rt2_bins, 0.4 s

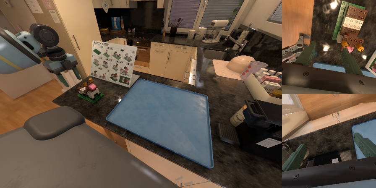R 289 -286 1167, 0 0 -100, 0 100 0, 110. L 328 556 1099, 1 1 -100, 100 7 1, 60. Base. Head 30 43. Camera 150 41 1385, 64 36 -68, 49 -87 0

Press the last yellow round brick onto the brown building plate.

0 128 128 128 128 128 128 0 99 126 128 128 128 128 115 128 128 128 128 128
